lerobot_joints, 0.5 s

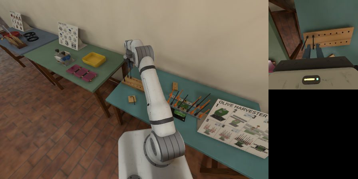R joints -7 59 55 0 66 44, 772 87 186, 0 -1 -100, -60 -80 0, 18. Torso joints 543. Base. Camera -1 141 808, 61 -7 -79, -12 -99 0
{"j1.pos": -7.1, "j2.pos": 59.2, "j3.pos": 54.9, "j4.pos": -0.4, "j5.pos": 65.7, "j6.pos": 43.9, "grip.pos": 17, "t1.pos": 542.9, "forward.pos": 0.0, "left.pos": 0.0, "turn_left.pos": 0.0}

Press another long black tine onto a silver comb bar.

{"j1.pos": -7.1, "j2.pos": 59.1, "j3.pos": 55.1, "j4.pos": -0.4, "j5.pos": 65.5, "j6.pos": 43.9, "grip.pos": 0, "t1.pos": 542.9, "forward.pos": 0.0, "left.pos": -0.1, "turn_left.pos": 0.0}
